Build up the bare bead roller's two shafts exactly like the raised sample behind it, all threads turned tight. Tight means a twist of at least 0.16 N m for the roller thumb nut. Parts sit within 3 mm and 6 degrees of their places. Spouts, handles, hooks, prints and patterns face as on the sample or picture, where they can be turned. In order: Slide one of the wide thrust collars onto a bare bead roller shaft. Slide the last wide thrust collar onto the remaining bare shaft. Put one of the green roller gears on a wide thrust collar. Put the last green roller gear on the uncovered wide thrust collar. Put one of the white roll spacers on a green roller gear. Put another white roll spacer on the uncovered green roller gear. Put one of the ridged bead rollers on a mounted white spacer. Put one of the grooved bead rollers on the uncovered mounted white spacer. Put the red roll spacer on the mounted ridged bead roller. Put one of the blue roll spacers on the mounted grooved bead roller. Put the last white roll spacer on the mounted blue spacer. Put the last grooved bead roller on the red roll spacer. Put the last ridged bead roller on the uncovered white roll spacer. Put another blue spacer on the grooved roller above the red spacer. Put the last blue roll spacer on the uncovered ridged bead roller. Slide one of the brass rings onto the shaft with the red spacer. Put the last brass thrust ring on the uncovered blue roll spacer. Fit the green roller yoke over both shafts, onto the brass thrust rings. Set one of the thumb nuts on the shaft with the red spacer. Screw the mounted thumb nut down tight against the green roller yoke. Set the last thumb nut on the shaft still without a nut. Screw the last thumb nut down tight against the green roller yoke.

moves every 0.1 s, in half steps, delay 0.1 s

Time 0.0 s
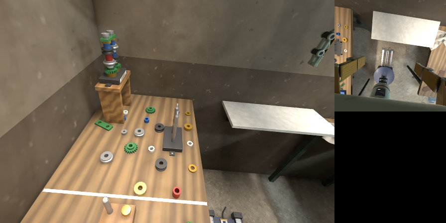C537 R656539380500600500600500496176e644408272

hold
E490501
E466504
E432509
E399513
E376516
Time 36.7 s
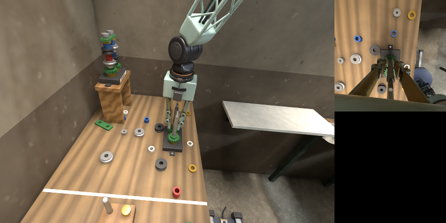C537 R520619381500600500598500482029e564440326

hold
hold
hold
hold
hold
R500480500
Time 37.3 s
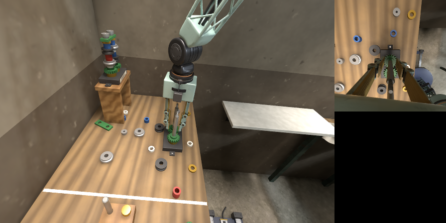C537 R520619381500600500598500482045e564440326

R500456500
R501424498
R500402500
R500388500500500500500
R500386500
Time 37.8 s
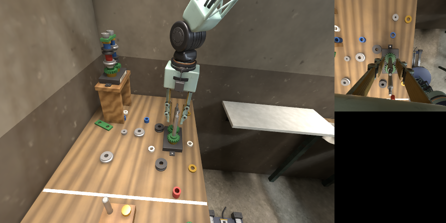C537 R520602381500600501598500482045e572430317

R497388498
R491394492498502499500
R465430468498510499500
R438474443498520499500
R422520431498528499500
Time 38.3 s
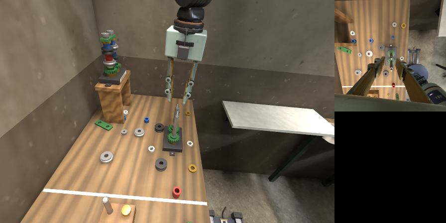C537 R515577376499600501597501477045e577421304

R428550433498530499500
R440576444497530501500
R450590455499530502500
R465602468499530502500
R475608476498528503500
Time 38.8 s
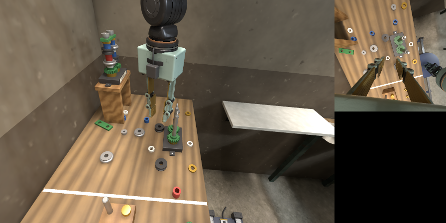C537 R499594361501600501587499451045e561430305

R483612485500526504500
R488608488500524504500
R493586492501520503500
R498558496501514503500
R498526499
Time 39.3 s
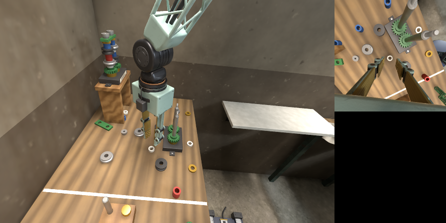C537 R495620358501600500575499433045e549442313

R499508502
hold
hold
R501524498
R501546498
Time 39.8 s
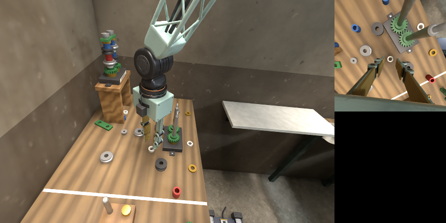C537 R495622358500600501574501432045e548443314

R500556500
R500544500
R500524500
hold
hold
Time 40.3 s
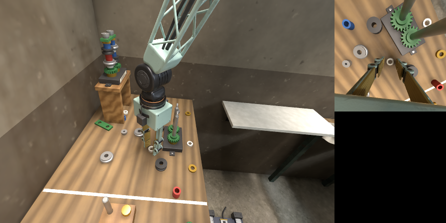C537 R495633358500600500574500432045e543449317

R500498500500500500469
hold
R500500500
hold
hold
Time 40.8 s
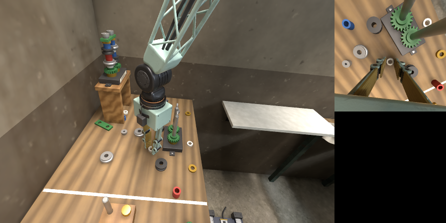C537 R495633358500600500574500432025e543449317

hold
hold
hold
R500484500
R500464500
R503434499500496500500
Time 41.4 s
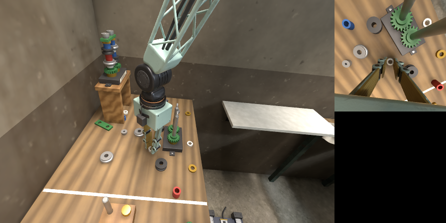C537 R495631358500600500574500432025e545446316

R503414502500488500500
R508400502498480499500
R509398505498474499500
R510400506499472497500
R511398504499470497500
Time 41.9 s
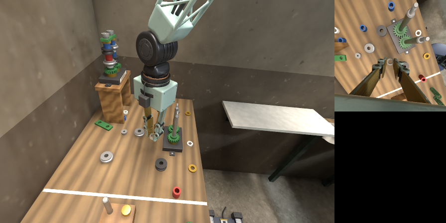C537 R497607358499600501584501445025e558432307

R513400505499468497500
R521404508498468499500
R536420514498466499500
R551438520498464499500
R567466528499464497500
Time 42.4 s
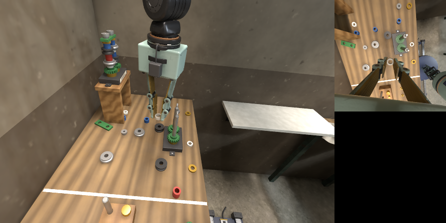C537 R503582361499600501596501472025e573421299

R577488531499468497500
R564502528499476497500
R544504519499486497500
R521506508502494497500
R506504501502498497500
